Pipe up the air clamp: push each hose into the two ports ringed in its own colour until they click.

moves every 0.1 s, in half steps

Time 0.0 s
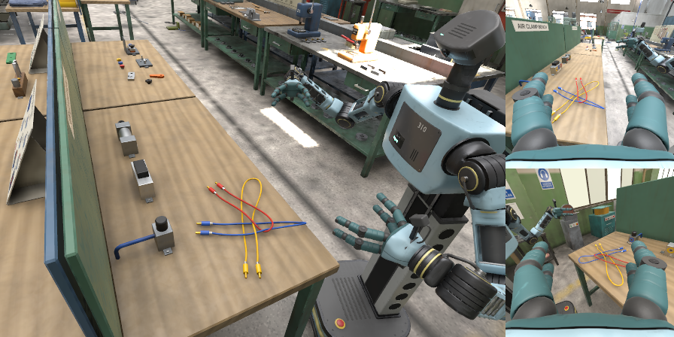C537 R547615517484507402402514517112t519434631i519566631m481566631r481434631e622645555 L570614365445507583583494555112t519566631i519434631m481434631r481566631e659651346

R502498500 L502500500
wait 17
Rt500501500i500499500m500499500r500501500 Lt500499500i500501500m500501500r500499500
Rt500512500i500488500m500488500r500512500 L502496500t500488500i500512500m500512500r500488500
R502498500 Lt500488500i500512500m500512500r500488500
Rt500511499i500489499m500489499r500511499 Lt500489500i500511500m500511500r500489500
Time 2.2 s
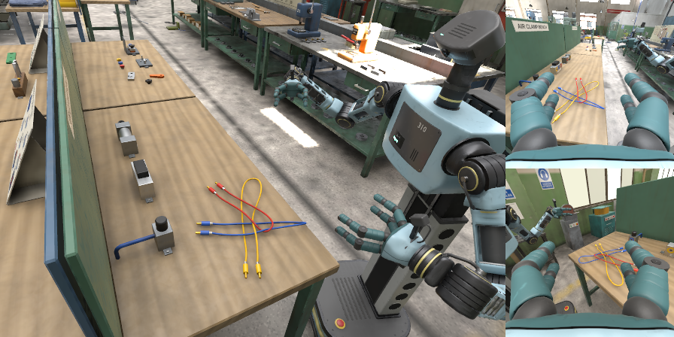C537 R547615517484507401402514517094t519445631i519555632m481555632r481445632e622645555 L570614365445507583583494555095t519555631i519444631m481444631r481556631e659651346

Rt500511499i500490499m500490499r500510499 Lt500489500i500511500m500511500r500489500
Rt500512496i500489498m500489498r500511498 Lt500489497i500511499m500511499r500489499
R504498500t500513489i500488492m500488492r500512492 Lt500489491i500511494m500511494r500489494
Rt500517483i500485486m500485486r500515486 Lt500485484i500512488m500512488r500488488
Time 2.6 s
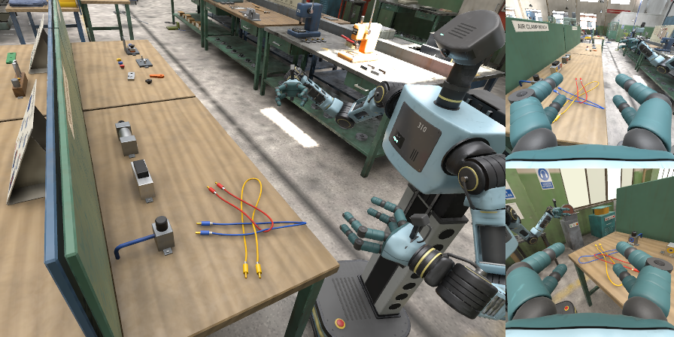C537 R547615517484507402402514517064t519461624i519542627m481542627r481458627e622645555 L570614365445507583583494555067t519540625i519457628m481457628r481543628e659651346

Rt500514485i500484483m500484483r500516483 Lt500485484i500516483m500516483r500484483
R502498500t500510489i500487486m500487486r500513486 Lt500488488i500514485m500514485r500486485
Rt500508494i500491490m500491490r500509490 L504498500t500491493i500510489m500510489r500490489
Rt500504498i500492495m500492495r500508495 Lt500493496i500508493m500508493r500492493
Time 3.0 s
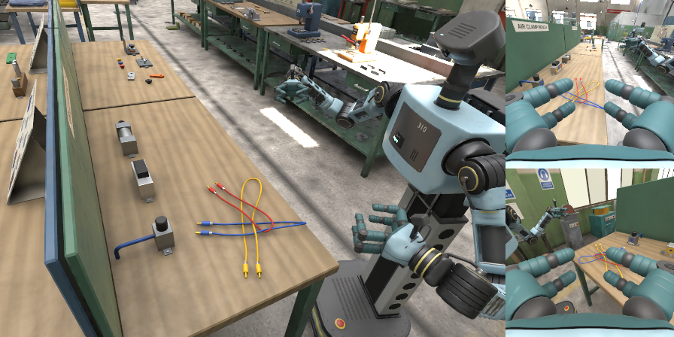C537 R547615517484507401402514517034t519476610i519526611m481526611r481474611e622645555 L570614365445507583583494555035t519524610i519473612m481473612r481527612e659651346

Rt500503499i500498498m500498498r500502498 L506498500t500498498i500507496m500507496r500493496
Rt500503500i500497499m500497499r500503499 Lt500497499i500502498m500502498r500498498
Rt500501499i500498499m500498499r500502499 Li500503499m500503499r500497499
Rt500504497i500492496m500492496r500508496 Lt500497499i500504498m500504498r500496498
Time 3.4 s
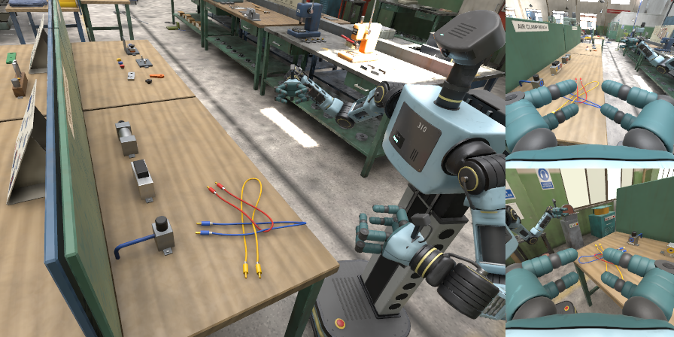C537 R547615517484507401402514517027t519479609i519522609m481522609r481478609e622645555 L570614365445507583583494555027t519521609i519478609m481478609r481522609e659651346

Rt500503499i500496498m500496498r500504498 Lt500499500i500501500m500501500r500499500
Rt500505498i500493496m500493496r500507496 Li500501500m500501500r500499500
R502496500t500499502i500502502m500502502r500498502 L502496500
R502484500e500484500 L502484500e500484500
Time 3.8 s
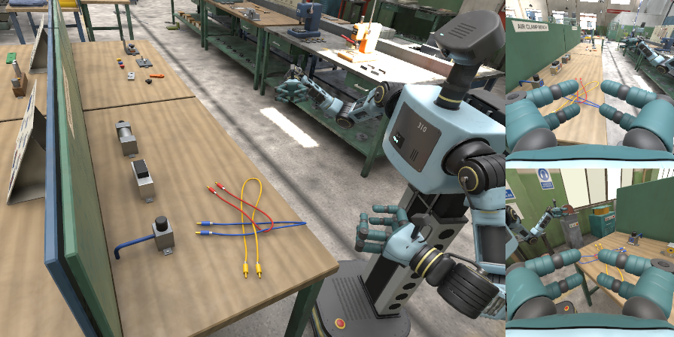C537 R547614517484507402402514517020t519482608i519518607m481518607r481482607e622645555 L570614365445507583583494555025t519520609i519479609m481479609r481521609e659651346

R502466500e500468500 L502466500e500468500
R502448500e498450500 L502448500e498450498
R504434500t500499500e496442502 L502434500e496442496
R504432500e496440502 L502432500e496440494
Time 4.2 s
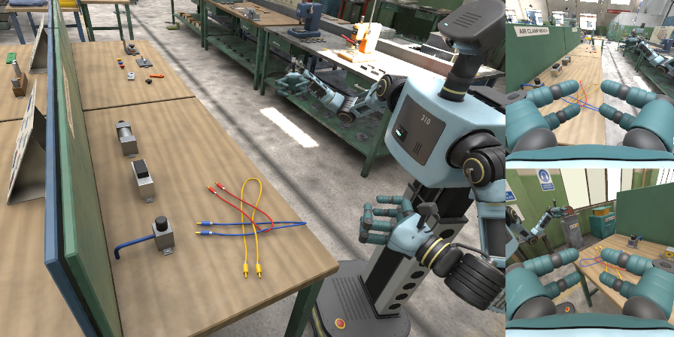C537 R547606517484507401402514517025t519480609i519520609m481520609r481480609e622639555 L570605365445507583583494555025t519520609i519480609m481480609r481520609e659645345

R502436500e498442502 L502436500e498442496
R502444500e500444500 L502444500e500446500
R502444500e500444500 L502444500e500446500
R502444500e500446500 L504444500e500446502
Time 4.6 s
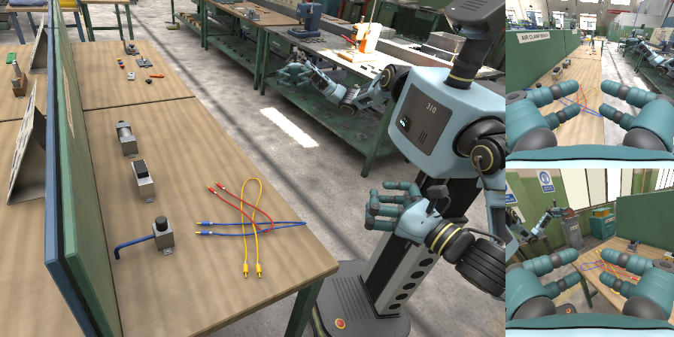C537 R547597517484507402402514517025t519479609i519520609m481520609r481480609e622629555 L570596365445507583583494555025t519520609i519480609m481480609r481520609e659636345

R502446500e500446500 L504446500e500446500
R502454500e502450498 L504454500e502448504
R504470500e504460496 L502470500e504460506
R504484500
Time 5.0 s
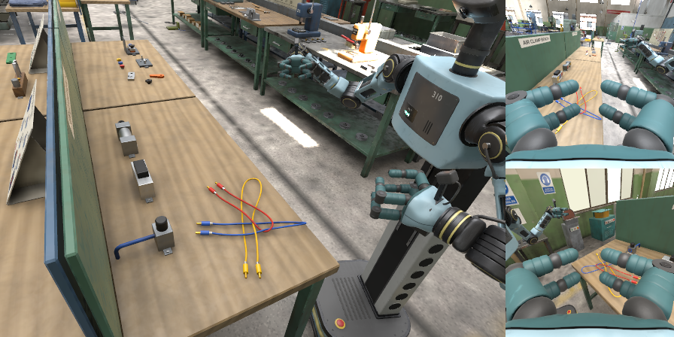C537 R547590517484507401402514517025t519479609i519520609m481521609r481480609e622621555 L570589365445507583583494555025t519520609i519480609m481480609r481520609e659627345

hold
hold
hold
B500499500
R502498500 B503496502
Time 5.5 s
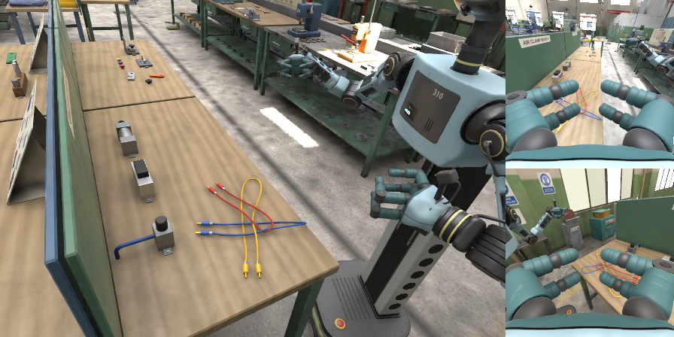C537 R547590517484507402402514517025t519479609i519520609m481520609r481480609e622620555 L570589365445507583583494555025t519520609i519480609m481480609r481520609e659626346

B507491504
B512485507
L496498506 B516479509
B520473511
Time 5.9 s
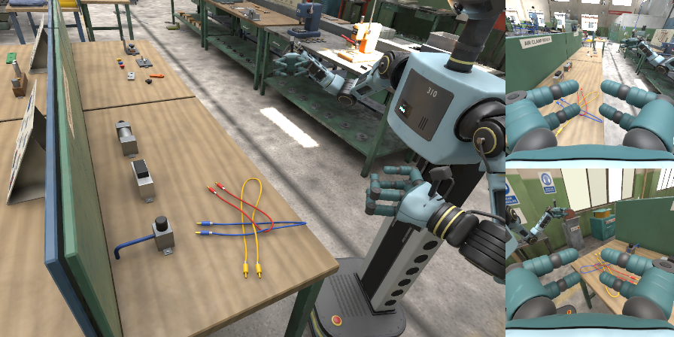C537 R541589519486507401402514515025t519479609i519520609m481520609r481479609e615620559 L567589368444507582582494557025t519520609i519480609m481480609r481520609e656626351

B524468514
B529463516
B532459518
B535454520
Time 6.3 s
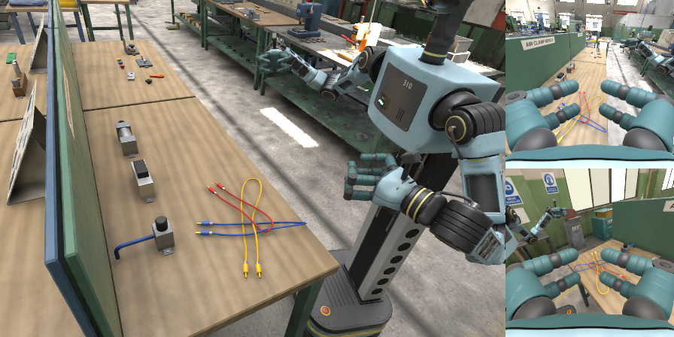C537 R525589527490507401402514511025t519479609i519520609m481520609r481479609e597620571 L558589378440507580579494560025t519520609i519480609m481480609r481520609e647626364

B538451522
B541448523
B543445524
B545443525
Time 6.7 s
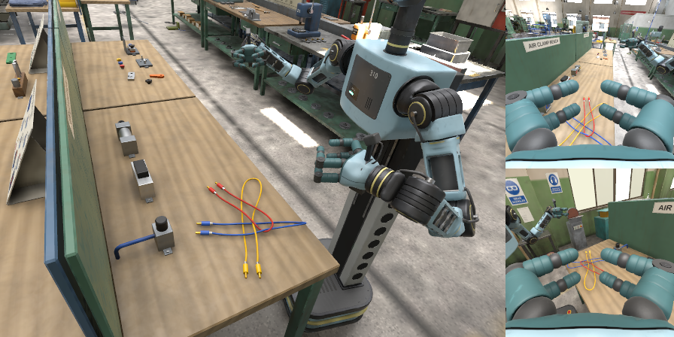C537 R501589537497507400401514504025t519479609i519521609m481521609r481479609e570620585 L543589391435507576575494565025t519520609i519480609m481480609r481520609e634626382

B546441525
B546441526
B546440526
B546441526
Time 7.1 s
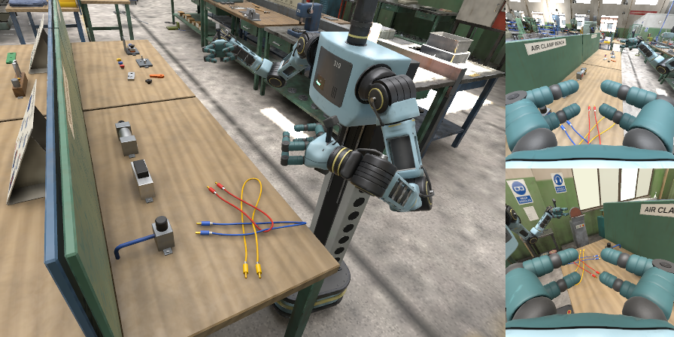C537 R472590547504507400401514497025t519479609i519521609m481521609r481479609e538620600 L525589404429507570570494571025t519520609i519480609m481480609r481520609e617626402

B546441525
B545443525
B543445524
B541447523
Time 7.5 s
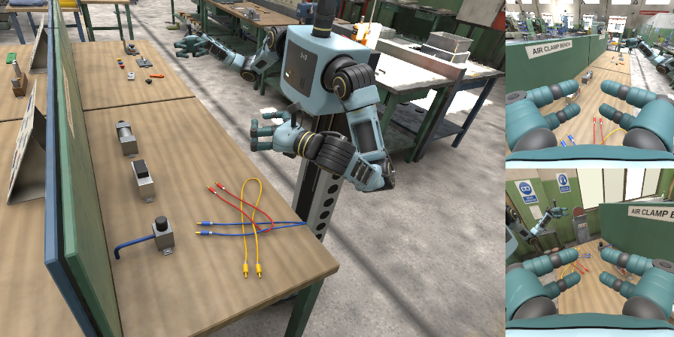C537 R444590555512507401402514489025t519479609i519521609m481521609r481479609e506620612 L507589416425507565565494576025t519520609i519480609m481480609r481520609e599626420

B539450522
B536454521
B532459518
B528463516
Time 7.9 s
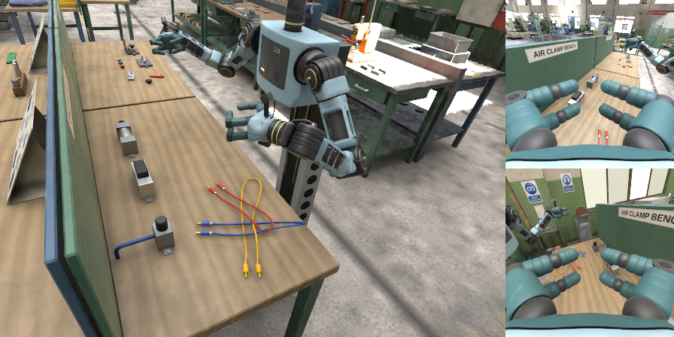C537 R420590559518507402402514484025t519479609i519521609m481521609r481479609e479620620 L492589424421507561560494580025t519520609i519480609m481480609r481520609e583626434

B525467514
B521472512
B517478509
B512484507
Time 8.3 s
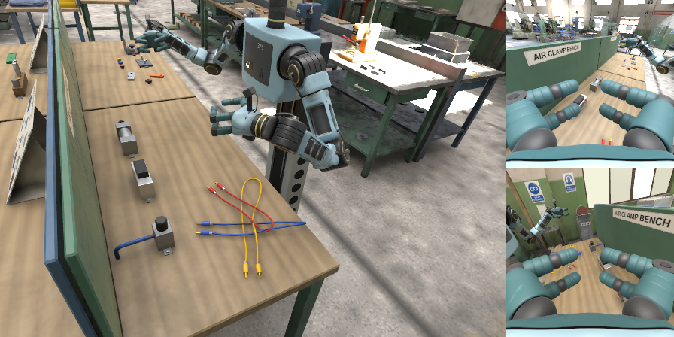C537 R406590561521507402403514480025t519479609i519521609m481521609r481479609e463620624 L482589429419507558557494582025t519520609i519480609m481480609r481520609e573626442

B507490505
hold
hold
hold
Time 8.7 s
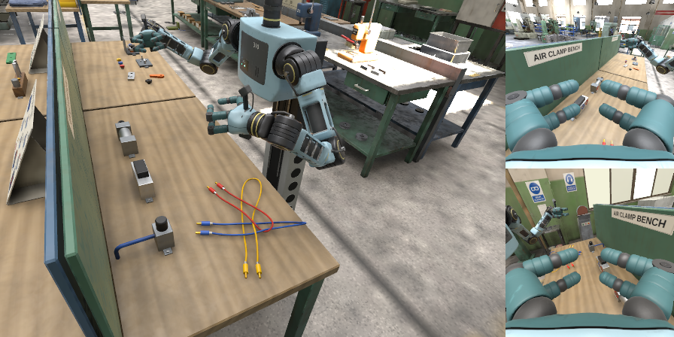C537 R404590561522507403403514479025t519479609i519521609m481521609r481479609e459620625 L481589430418507557557494582025t519520609i519480609m481480609r481520609e571626444

hold
hold
hold
hold
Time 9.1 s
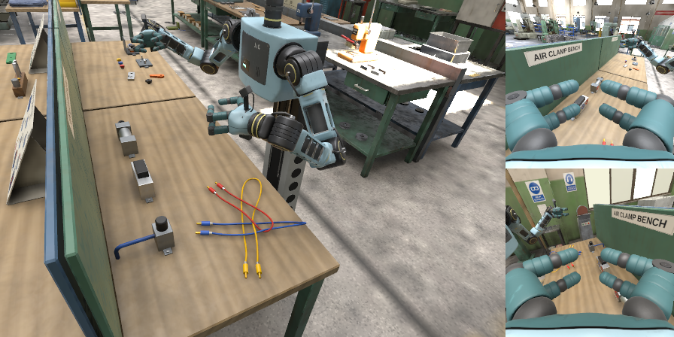C537 R403590561522507403403514479025t519479609i519521609m481521609r481479609e459620625 L481589429418507557557494582025t519520609i519480609m481480609r481520609e571626444

hold
hold
L502498500502500500500
L498494498510498502500
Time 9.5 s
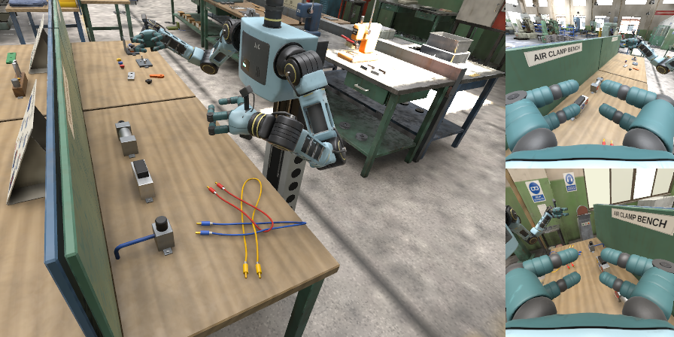C537 R404590561522507403403514479025t519479609i519521609m481521609r481479609e459620625 L481589429418507557557494582025t519520609i519480609m481480609r481520609e571626444

L494482494524492503500e502506508
L489470486546486506500e505510518
L485458473572482509500e507514526
L486448454599478514500e507518536
